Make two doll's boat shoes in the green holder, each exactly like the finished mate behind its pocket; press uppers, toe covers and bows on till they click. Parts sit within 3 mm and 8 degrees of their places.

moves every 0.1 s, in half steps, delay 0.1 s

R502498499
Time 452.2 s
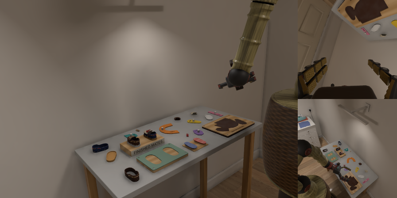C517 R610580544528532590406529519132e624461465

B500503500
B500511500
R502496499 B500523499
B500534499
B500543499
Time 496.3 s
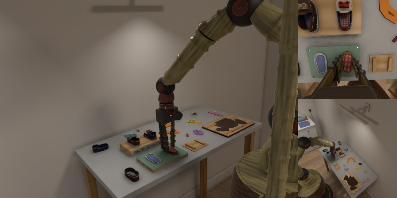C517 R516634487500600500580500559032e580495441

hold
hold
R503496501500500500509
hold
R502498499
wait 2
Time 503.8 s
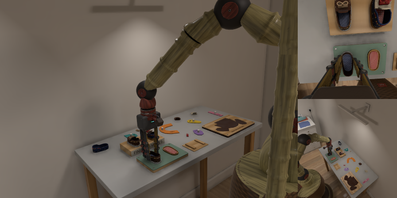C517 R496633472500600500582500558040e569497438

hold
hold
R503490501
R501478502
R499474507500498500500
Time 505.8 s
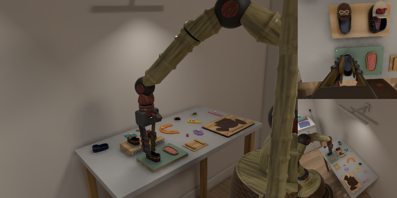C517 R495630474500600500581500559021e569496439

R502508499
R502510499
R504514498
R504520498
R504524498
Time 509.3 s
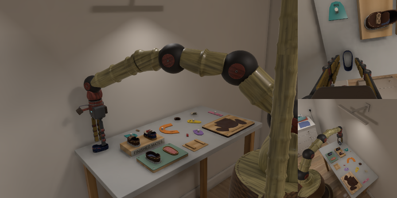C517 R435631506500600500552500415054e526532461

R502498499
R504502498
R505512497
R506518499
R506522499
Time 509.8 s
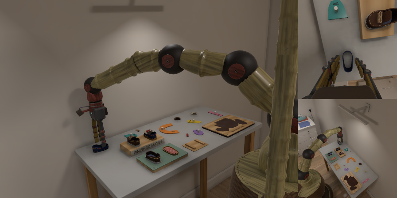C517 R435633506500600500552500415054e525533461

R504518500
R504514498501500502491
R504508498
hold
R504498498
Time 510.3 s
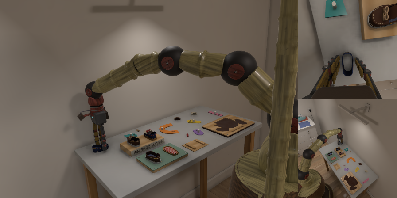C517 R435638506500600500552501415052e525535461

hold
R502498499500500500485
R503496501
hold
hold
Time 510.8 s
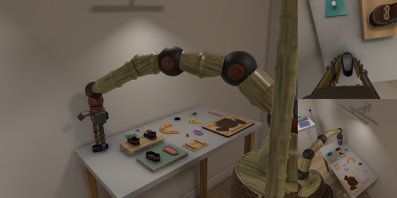C517 R435638506500600501552501415038e525535461

R504496498
hold
hold
hold
R502480499
R506458499501498502500
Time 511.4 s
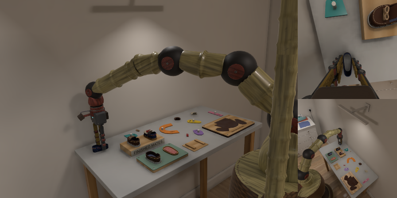C517 R435638506500600501552501415031e525535461

R516428497505488511500
R535414490511476519497
R555418484518468527496
R571436481523464529509
R581454478525462528500
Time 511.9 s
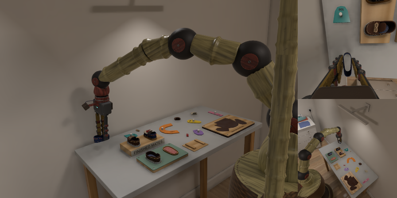C517 R440623505487599507563513423030e538516455

R593466477525454519500
R607480472526444507500
R613490472524438495500
R611494473522438487497
R609496473521438483509
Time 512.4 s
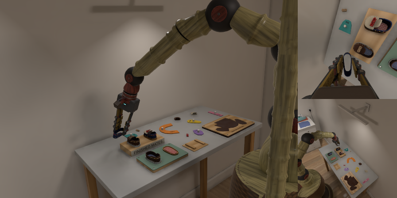C517 R465616498468593518585537462030e566497443

R609498473520436481500
R610494475516436479500
R610496475512438474500
R610500475505440469500
R607510477498442463500
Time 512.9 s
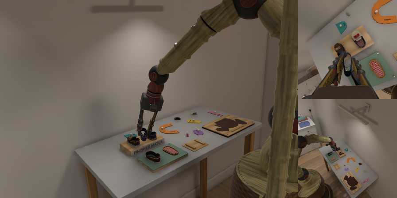C517 R492616492472595517595524519030e584490435

R594524479491450462500
R579538484485458465500
R557546490484470472500
R538546495488478479500
R521540497
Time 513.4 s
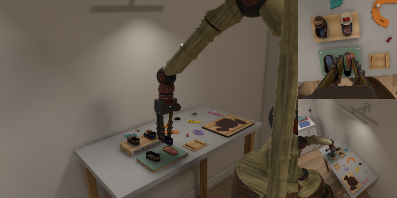C517 R514624487495600503583502556030e584489438

R510530497498496496500
R505514497
hold
hold
hold
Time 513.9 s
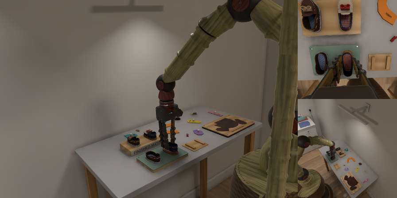C517 R516631487500600500580500560035e580492441

R500498500500500500509
R503500501500502500500
R503504501500506500500
R504508503
R503510501
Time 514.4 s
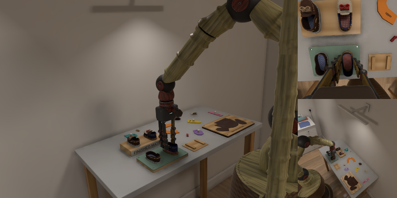C517 R516631487500600500581500559038e579492441

R503508501
R502504499
hold
R504498498
hold
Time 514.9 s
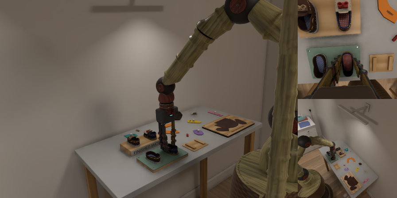C517 R516634487500600500582500558039e578493442

hold
R502498499500500500510
R502498499500500500509
hold
hold
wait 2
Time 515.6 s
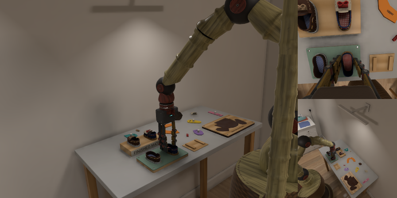C517 R516634487500600500582500558048e578493442

R503490501
R502478504
R497474508
R495478512
R495488512
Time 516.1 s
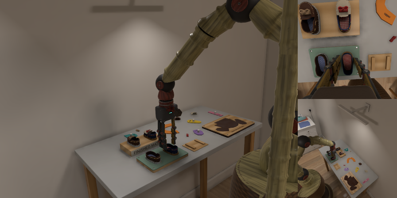C517 R516630488500600500582500558048e579492442

hold
hold
R502496499
R502496499500500500473
hold
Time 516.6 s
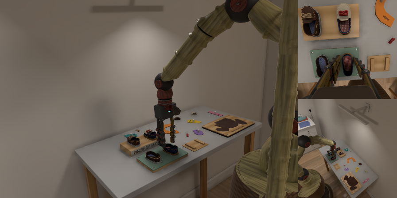C517 R515630490500600500582500558048e579492442

hold
hold
hold
hold
hold
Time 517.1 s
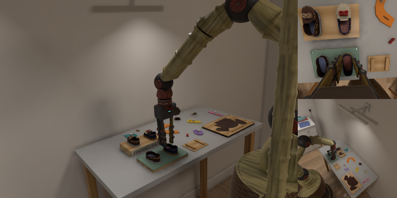C517 R515630490500600500582500558032e579492442

hold
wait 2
R502500499
R502504499
R502508499
R504510500
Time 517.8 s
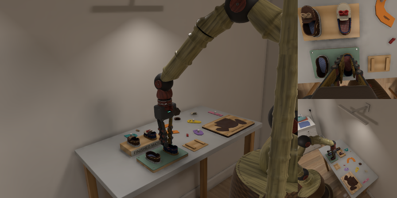C517 R515630490500600500582500558021e578492443

R504512500
R504518498
R504524498
R504528498
R504530498
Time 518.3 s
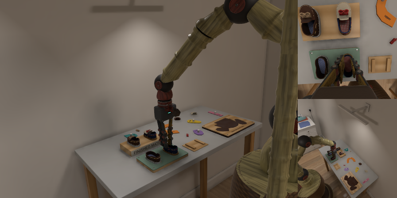C517 R515631490500600500582500558021e577493443

hold
hold
R504510498
R505488502500500500532
R508458512504502505500
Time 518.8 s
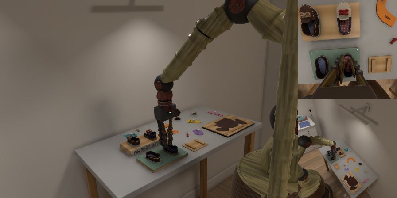C517 R515631490500600500582500558021e577493444

R513430527511506513500
R527426560520510523500
R537446593529514533500
R537472618530520530500
R535488627525524524500
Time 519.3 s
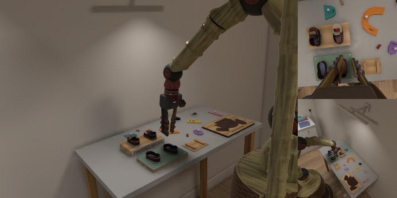C517 R519619501486598512585505553031e590488437

R533498631515526513500
R532500634507526505500
R532498634504528503500
R534498635502528504500
R534498635501528502500
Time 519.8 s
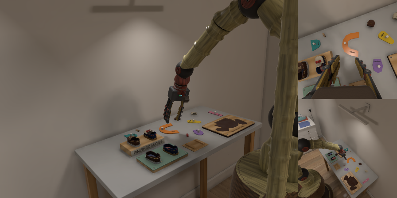C517 R526618534479594527593511534054e590490447

R533496635498528501500
R529500633489526496500
R528504631480524492500
R526518621473520486500
R523530607471516485500
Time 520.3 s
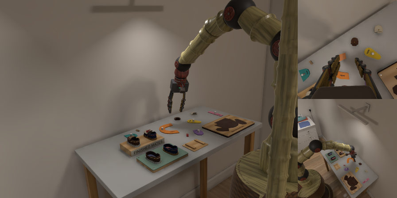C517 R533618568487596523599511511054e584499471

R518542582471512485500
R512548561476508487500
R508546534485506492500
R504538513494502496500
R502520499
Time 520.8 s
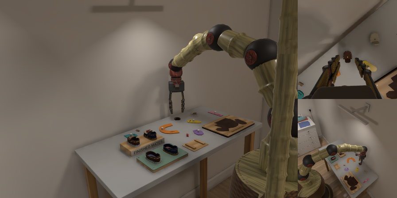C517 R537629588500600500600500500054e577520497

R500506496
hold
hold
Re497534504
hold
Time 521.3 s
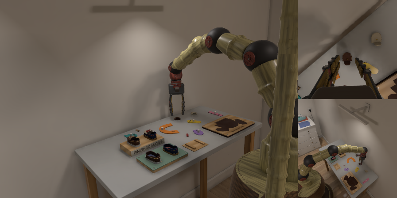C517 R537632588500600500600500500054e576522499

Re497532504
hold
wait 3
R500498496
hold
hold
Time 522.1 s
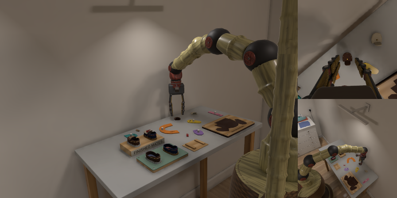C517 R537632588500600500600500500054e576523498

hold
R501504497
R501512497
R501520497
R502522499500498500500
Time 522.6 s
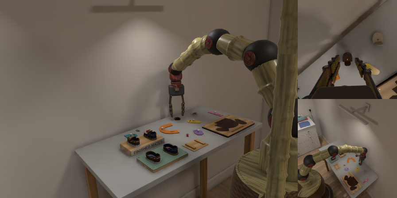C517 R537634588500600500600500500054e576523499

R501520497
R501516497500500500492
R501508497
hold
R502498499
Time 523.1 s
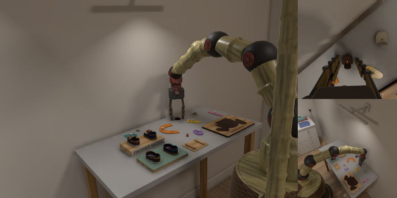C517 R537639588500600500600500500052e576526500

Re499526498
R501498497501498502481
hold
R501496497500500500500
hold
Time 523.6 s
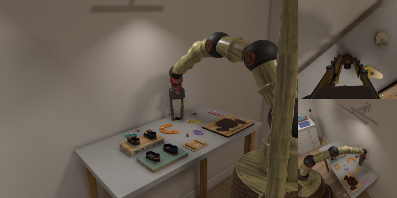C517 R537639588499600500600501501039e576527499

Re496520502
hold
hold
hold
R501480497
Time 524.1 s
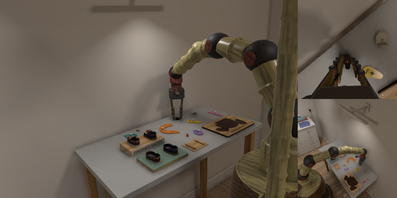C517 R537639588500600500600500501029e576527499

R500458496503500501500
R497426484512496505500
R492410466522494509500
R485414441531492514500
R479432421537490516500
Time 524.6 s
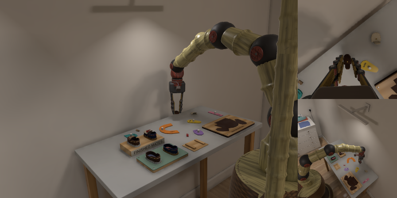C517 R536625584495599511600505504028e579517491

R474454406534488515500
R465470392526484512500
R460484382515482508500
R457494379505480502500
R457496379499480498500
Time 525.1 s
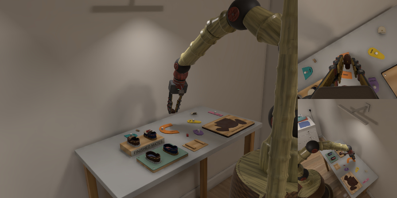C517 R528616558482593532597513519028e586498461

R457498379496478497500
R458498378496478500500
R458496378496478500500
R458494378496478500500
R458496378495478498500
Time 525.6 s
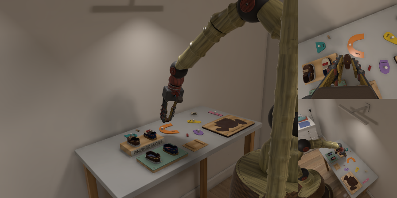C517 R517616527477593528592512536028e589493444

R458498378495478498500
R457498379492478497500
R455498380488480493500
R454498382481482485500
R455506389478484477500
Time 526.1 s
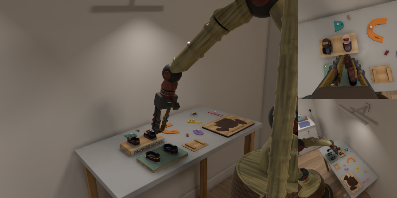C517 R506617496477596519585510552028e591490434

R455514399475486472500
R463528416478490473500
R472536438482492477500
R485540460488496484500
R493534481493498490500
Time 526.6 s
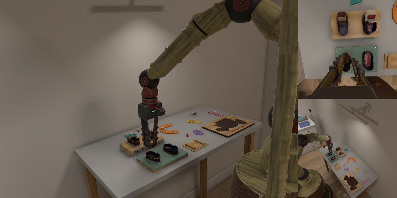C517 R496624474497600502581501559028e576492436

R499524494
hold
hold
R502496499
hold
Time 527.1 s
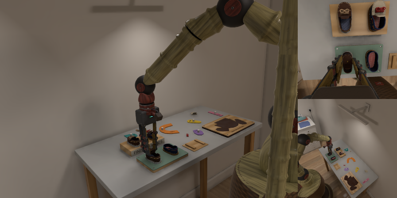C517 R496628473500600500581500559035e571495437

hold
hold
R503496501
R505496502
hold
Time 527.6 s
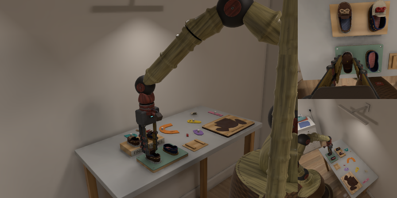C517 R496628473500600500581500559038e571495438

hold
hold
R502500499500500500507
R499504498
R499508498
R502508499
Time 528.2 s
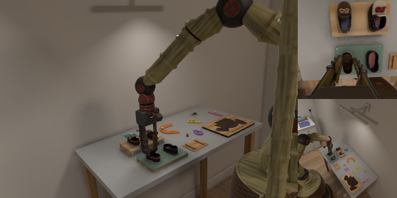C517 R495629473501600500581500559039e570495438

R504506498
R504502498
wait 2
R503498501500500500510
R503498501500500500509
hold
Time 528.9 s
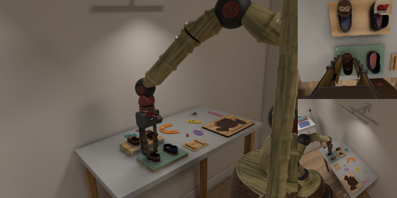C517 R495631473501600500581500559039e569496438

hold
hold
hold
R502496499
R501492502
R498488505
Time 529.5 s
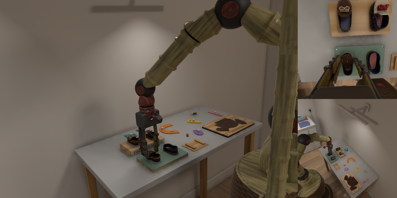C517 R495631473501600500581500559049e569496438

R495486512501498502500
R492490515
R495494512
hold
hold
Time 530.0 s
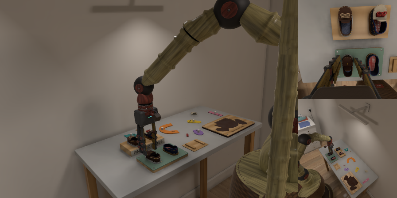C517 R494629476500600500580500560049e569496439

R502496499500500500464
hold
hold
hold
hold
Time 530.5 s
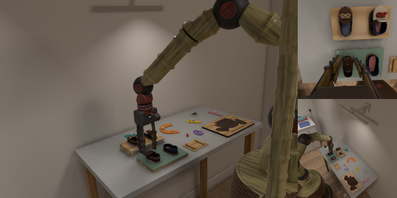C517 R493629476500600500580500560046e568496439

hold
hold
hold
hold
R504500498
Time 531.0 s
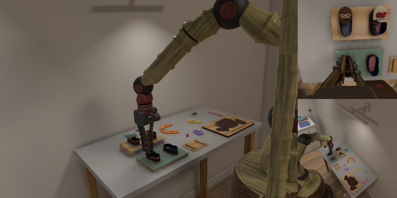C517 R493629476500600500580500560013e568496439

R504506498
R504510500
R503512501
R503516501
R502522499
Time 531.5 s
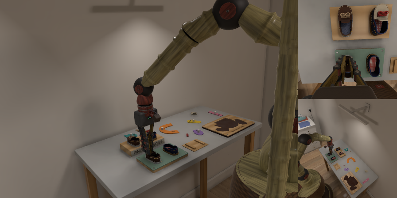C517 R494630476500600500580500560013e568497440

R503526501
R503530501
hold
hold
R503512501
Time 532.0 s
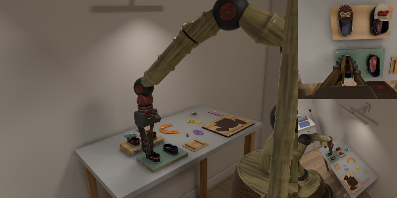C517 R493631476500600500580500560013e567498440

R503490501501500502540
R508456507502500504540
R516424519506502508540
R539416548515506522540
R559434576523508533540
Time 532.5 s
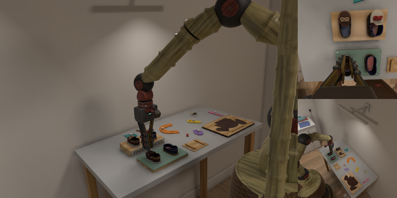C517 R494624478498600501580501560013e572494438

R572462598526508536539
R572482607526510530500
R569496613519512515500
R565498615511514504500
R564498618507514496500
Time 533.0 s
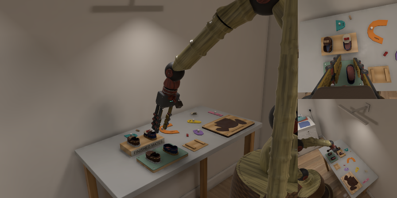C517 R510615501474594520583511554047e593488433

R569498618505516496500
R569498618505516497500
R568498616505516497500
R568498616505516497500
R568498616505518496500
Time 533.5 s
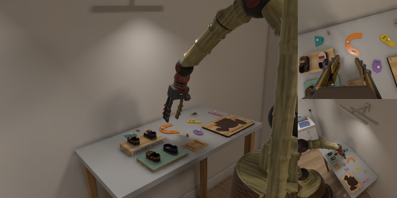C517 R526615531478594527590508544054e592490443

R569500618505516497500
R567500619505516497500
R569500618504516498500
R568498616504516498500
R566498617501514497500
